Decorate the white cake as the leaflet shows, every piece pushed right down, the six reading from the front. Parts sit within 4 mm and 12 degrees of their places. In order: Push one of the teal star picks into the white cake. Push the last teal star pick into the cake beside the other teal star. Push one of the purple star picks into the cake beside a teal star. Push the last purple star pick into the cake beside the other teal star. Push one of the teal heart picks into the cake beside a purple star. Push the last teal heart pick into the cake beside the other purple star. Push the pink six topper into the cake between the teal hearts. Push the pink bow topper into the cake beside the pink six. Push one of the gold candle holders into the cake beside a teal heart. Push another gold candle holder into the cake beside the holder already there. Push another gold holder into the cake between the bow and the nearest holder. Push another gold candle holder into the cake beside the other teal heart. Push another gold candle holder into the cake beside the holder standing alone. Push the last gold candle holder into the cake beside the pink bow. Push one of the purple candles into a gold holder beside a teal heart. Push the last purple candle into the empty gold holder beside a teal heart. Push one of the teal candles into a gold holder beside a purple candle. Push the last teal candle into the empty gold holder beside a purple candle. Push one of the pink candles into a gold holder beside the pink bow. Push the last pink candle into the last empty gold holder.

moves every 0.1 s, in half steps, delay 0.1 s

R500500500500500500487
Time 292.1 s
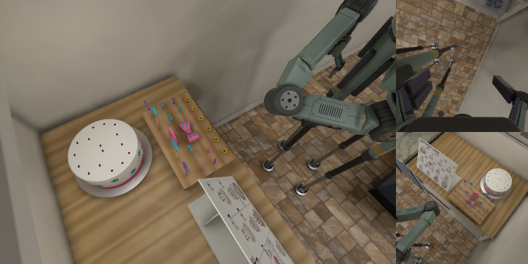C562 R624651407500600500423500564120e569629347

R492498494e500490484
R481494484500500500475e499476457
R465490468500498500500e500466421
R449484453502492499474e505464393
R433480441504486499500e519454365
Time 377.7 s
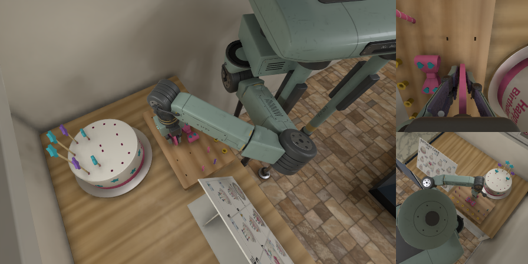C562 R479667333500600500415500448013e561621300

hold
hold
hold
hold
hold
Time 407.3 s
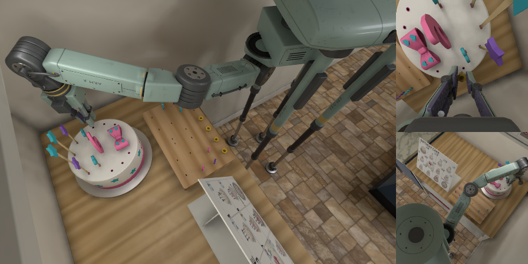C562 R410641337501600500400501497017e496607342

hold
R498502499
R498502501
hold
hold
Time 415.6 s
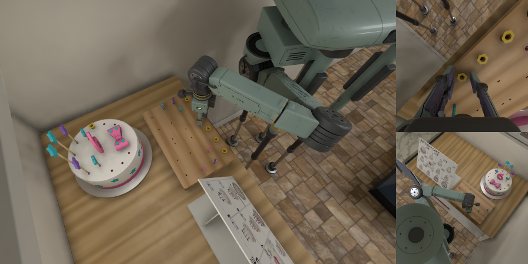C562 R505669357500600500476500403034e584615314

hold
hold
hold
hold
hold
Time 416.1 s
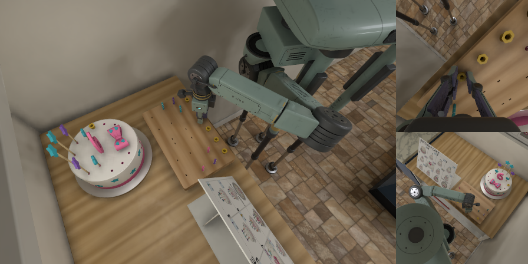C562 R505669357500600500476500403018e584615313

hold
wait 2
R500486500
R500472500
R500454500
R498444499
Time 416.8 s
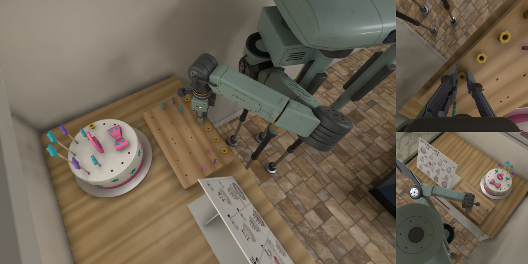C562 R505666357500600500476500403018e584614314

R489442497
R472444495
R442458490
R414470485
R396476482e400490489
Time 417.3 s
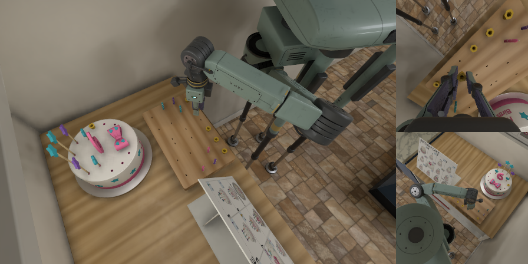C562 R499652356500600500476500403018e577607315

R389478479e389508487
R390480481e396504496
R388480482
R387480480
R389480479
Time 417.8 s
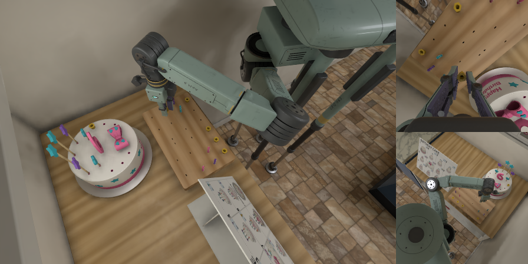C562 R470646351502600501476501403018e549605314

R389478479499498504500
R387478480
R387482478
R391488479
R404492480497500503500
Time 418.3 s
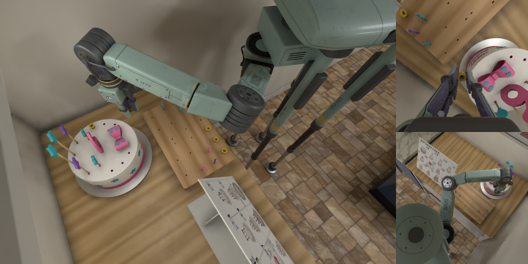C562 R441640346501600501477502403018e524603322

R418496480
R440502485
R456508489
R471510491
R482510494
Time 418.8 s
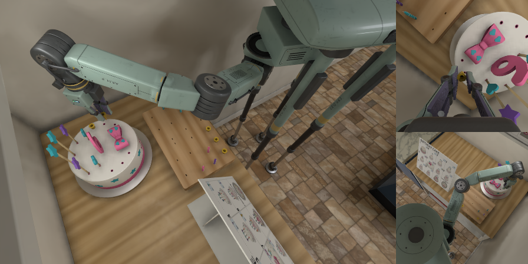C562 R422639342500600501477501403018e507604332

R491508496
R496506499
R498504499
hold
hold
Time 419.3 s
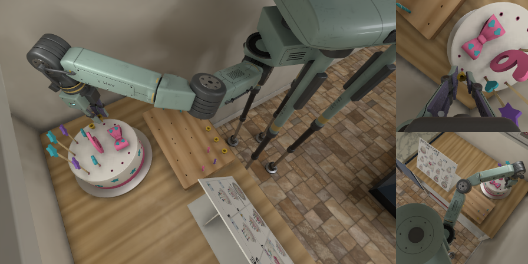C562 R419641341500600500477500403017e505606333

hold
R500502500
R498508501
R498510501
R498512501
R500510500
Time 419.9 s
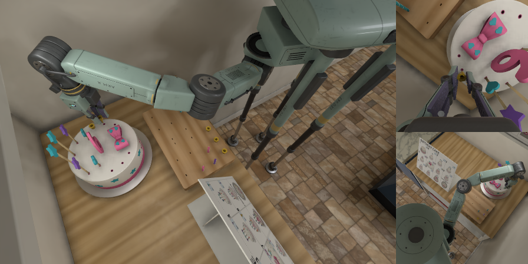C562 R418643341500600500477500403017e505606333

R500510500
R500510500
R500512500
R500512500
R500512500
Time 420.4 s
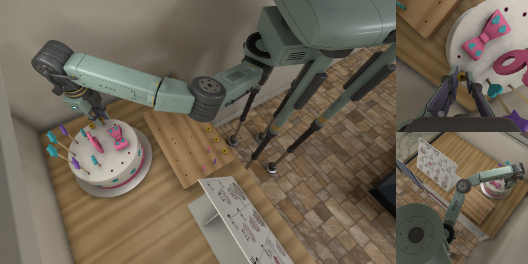C562 R418646341500600500477500403017e505607332

R500510500
R500510500
R500510500
R500510500
R500510500
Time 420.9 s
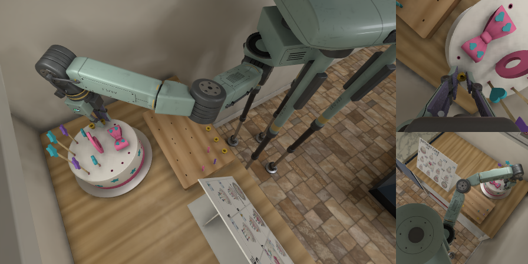C562 R418649341500600500477500403017e506609331

R500510500
R500508500
hold
hold
hold
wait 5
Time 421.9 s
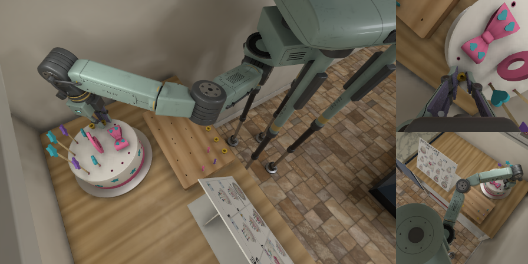C562 R418650341500600500477500403018e506610330

hold
hold
hold
R500500500
hold
hold
hold
R500500500500500500510
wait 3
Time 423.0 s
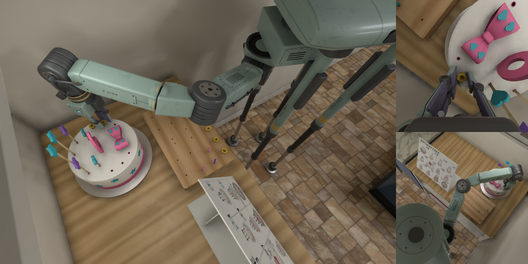C562 R418650341500600500477500403022e506610330

hold
R502488501
R507472504
R527460516
R551458528
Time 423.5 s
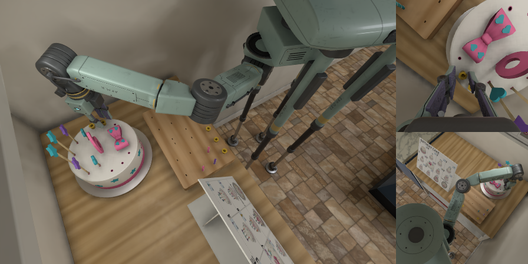C562 R419646342500600500477500403028e506608331

R575470541500506500500
R592488551502514499500
R599508555501522498500
R601518554501528498503
R601524554501534498500
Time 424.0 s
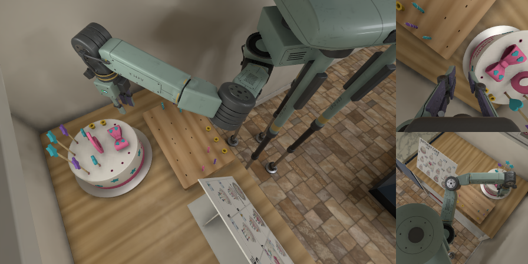C562 R438642352499600500468499405028e521603323

R601524556501538498504
R599524557501538498500
R599522555501536498500
R601524554501536498500
R597522553501532498500
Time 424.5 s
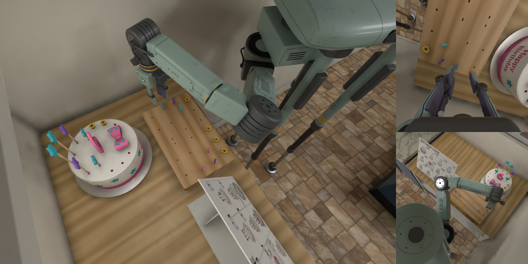C562 R467649368499600499437499422033e537606316

R588522552501526498500
R576518544501518498500
R558516532
R541516522503504497500
R526516514
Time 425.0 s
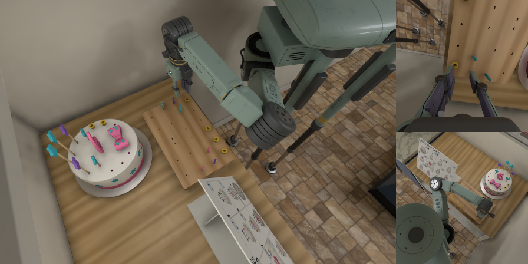C562 R487654379499600499425499434033e546609313

R515514509501500498500
R508508506
R505506503
R502504501
hold
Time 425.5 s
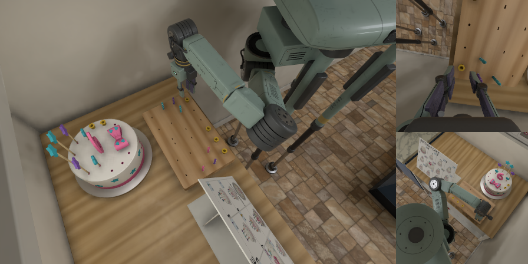C562 R490656381500600500425500434033e547611312

hold
R502512499
R502526501
R502538499
R502544499
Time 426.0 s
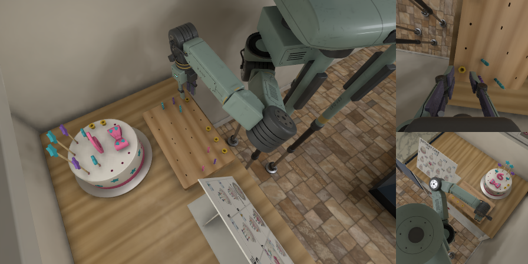C562 R491660381500600500425500434033e547612312

R502540499
R500530500
R500520500
R500512500
R500506500
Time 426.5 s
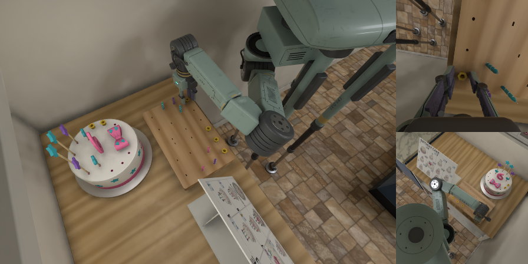C562 R491668381500600500425500434033e547616310

R500504500
hold
R500502500500500500477
hold
hold
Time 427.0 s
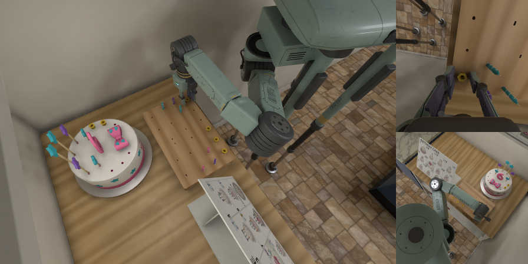C562 R491669381500600500425500434030e547616310

hold
hold
hold
hold
hold
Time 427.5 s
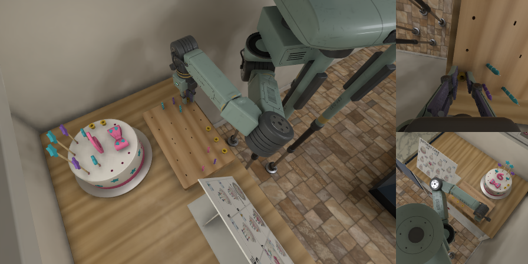C562 R491669381500600500425500434017e547616310

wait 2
R500486500
R500470500
R500454500
R498444499
R490438494
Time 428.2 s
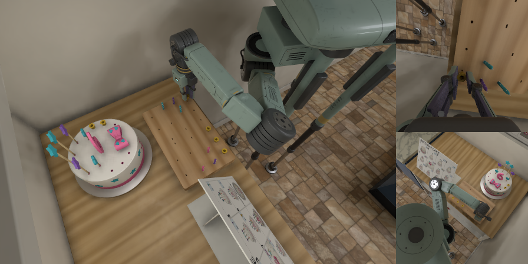C562 R491663381500600500425500434017e547614311

R476434486
R451442469
R428452453
R413470444
R406480440
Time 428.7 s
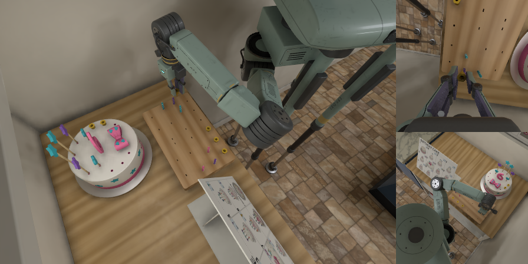C562 R479647373501600501425501434017e544609313

R405486438
R405486438
R403486436
R403488436
R405488438
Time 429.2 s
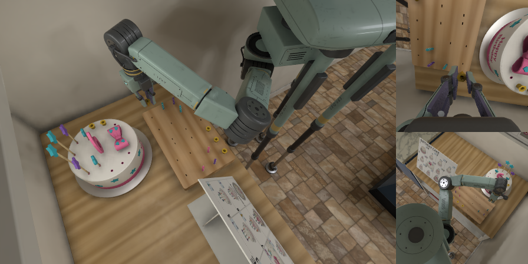C562 R454643357501600501425502434017e531609316

R408488439
R419490449497498503500
R431494456
R450498466
R462504475
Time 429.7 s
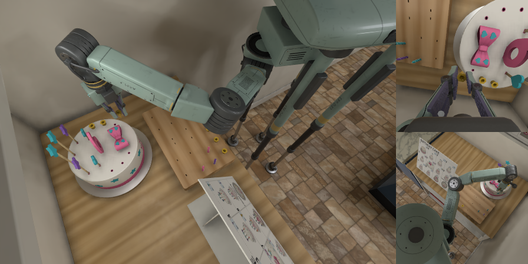C562 R434640345501600501425501433017e517609323

R475508484
R485508491
R493506496
R497504497
R498504499
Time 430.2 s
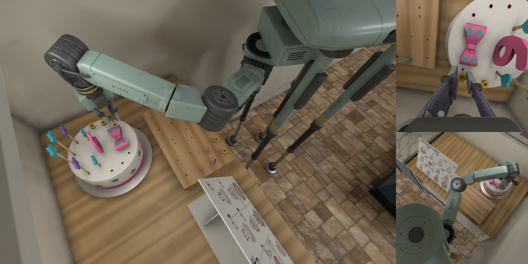C562 R428642341500600500425500433017e512609326

hold
hold
R500500500
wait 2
R500502500
R498508501
R499512502
R499512502
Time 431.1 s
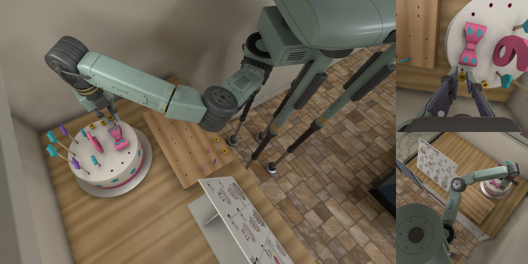C562 R428643340500600500425500433017e512610325

R500510500
R500510500
R500512500
R499512498
R501512498
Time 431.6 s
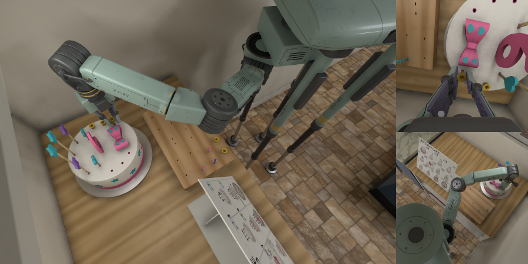C562 R428645341500600500425500433017e512611325

R500512500
R500512500
R500510500
R500510500
R500512500
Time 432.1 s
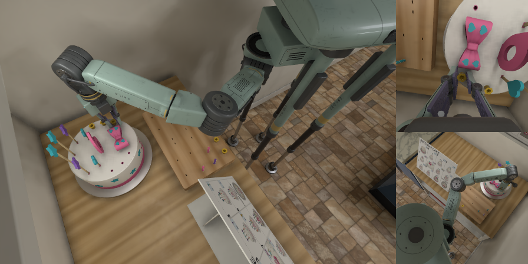C562 R428649341500600500425500433017e513613324

R500510500
hold
hold
hold
R500500500500500500510
hold
